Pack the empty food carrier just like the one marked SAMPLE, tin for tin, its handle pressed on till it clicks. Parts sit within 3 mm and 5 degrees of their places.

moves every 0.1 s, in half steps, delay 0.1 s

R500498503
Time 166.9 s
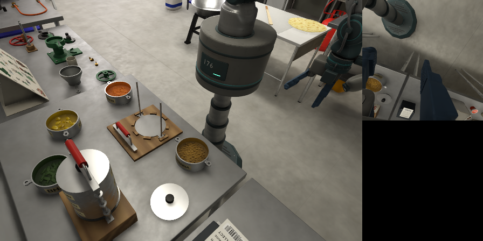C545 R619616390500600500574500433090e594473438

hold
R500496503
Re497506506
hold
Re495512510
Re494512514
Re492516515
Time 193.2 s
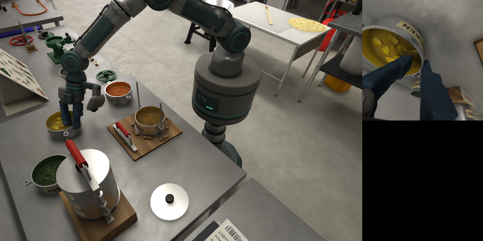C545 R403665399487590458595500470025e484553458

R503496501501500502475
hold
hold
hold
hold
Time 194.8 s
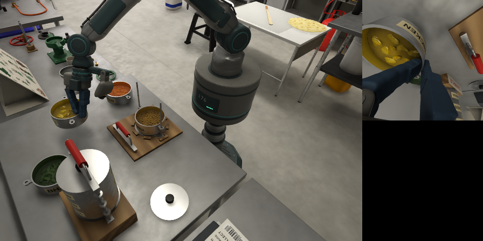C545 R417646398488590458596500472003e495538460

R596442495502492499500
R596442494502492499500
R596442495500494500500
R596442494500494500500
R598442494502494501500
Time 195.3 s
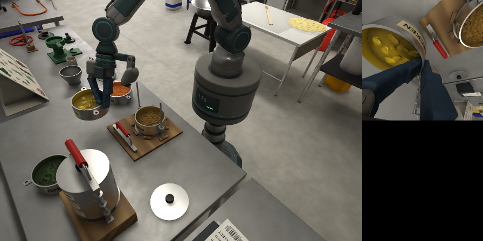C545 R441632397490590457597500477003e514521464

R597442493502492501500
R597442494500492500500
R595444496500494500500
R596446501500494500500
R598450510500492500500
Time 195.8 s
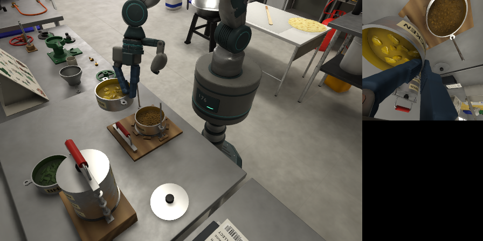C545 R467618396492590457598500482003e534509471

R596458527500492500500
R590468542502492500500
R575492551
R556516553500496500500
R531532536
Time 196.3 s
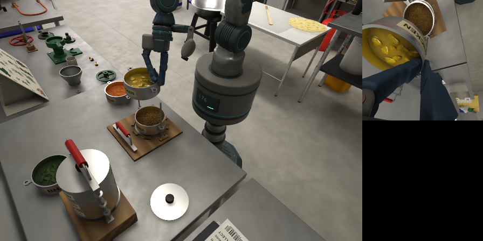C545 R489612405495590457599500488003e553503483

R512532517502498502500
R502518504
R502504504
hold
R502494504
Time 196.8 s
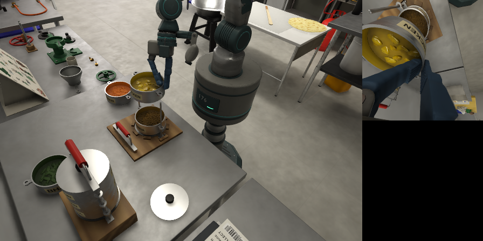C545 R492618408496591458599499489003e554503484

hold
hold
hold
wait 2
R502508502
R500520504498498502500
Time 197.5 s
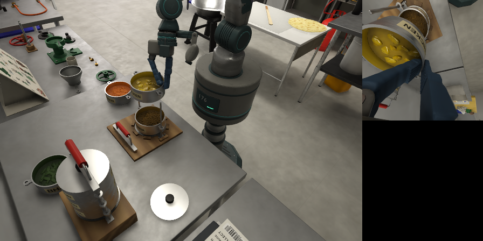C545 R492618408496590458599500489003e554503484

R500526504
R500524504
R502522502
R502520502500498502500
R502514502
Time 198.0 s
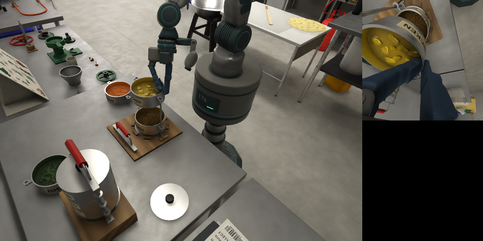C545 R492625408496590457599499490003e550504481

R502508502
R502504502
R502504502
hold
R500498504
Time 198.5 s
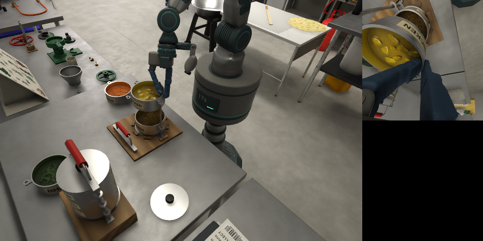C545 R492629408496590457600500491003e548505479

hold
R502496502
R502498502
R502508502
R500522502
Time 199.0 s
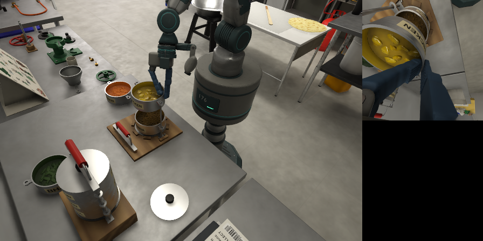C545 R492629408496590457600500491003e548505479

R500536502
R502546502
R502550502
R502550504
R502542504
